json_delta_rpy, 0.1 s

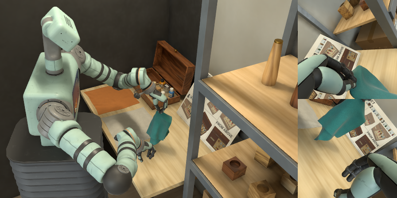R 366 -107 141, 0 0 -100, 82 57 0, 26, tips 13 20 104, 18 59 105, 3 59 105. L 446 88 246, 1 0 -100, -98 18 -1, 0, tips 15 -39 103, 21 -43 104, 5 -41 105. Base. Camera 313 -1149 1218, 5 81 -59, 100 -6 0

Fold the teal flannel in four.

{"right": {"position": {"x": 0.1, "y": 0.3, "z": 0.0}, "grip": 0.32}, "left": {"position": {"x": 2.8, "y": -1.1, "z": 7.1}, "rotation": {"roll": -0.1, "pitch": 0.4, "yaw": -3.5}}}
